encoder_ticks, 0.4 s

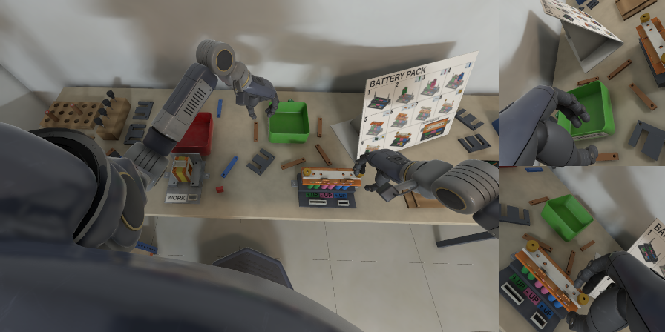R joints 68 80 -108 116 58 -44 25, 429 -171 1032, 0 0 -100, 83 56 0, 32, tips 15 23 124, 24 70 125, 6 70 125, -10 40 66, -22 40 59. L joints 40 42 -49 89 53 -83 -29, 532 160 1041, 0 0 -100, -65 76 0, 32, tips 16 -23 124, 24 -70 125, 6 -70 125, -10 -41 66, -21 -39 59. Torso joints 718. Base. Head 22 62. Camera 92 25 1560, 43 17 -88, 37 -93 0
2823,2953,823,3372,2704,1544,2329,32,15,23,124,24,70,125,6,70,125,-10,40,66,-22,40,59,2498,2528,1488,3058,2650,1104,1716,32,16,-23,124,24,-70,125,6,-70,125,-10,-41,66,-21,-39,59,718,0,0,2048,2296,2754

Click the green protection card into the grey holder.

2825,2954,822,3371,2706,1546,2326,32,15,23,124,24,70,125,6,70,125,-10,40,66,-22,40,59,2496,2528,1488,3059,2649,1104,1718,33,16,-23,125,24,-71,125,7,-71,125,-10,-41,66,-21,-40,60,718,7,89,1967,2296,2753
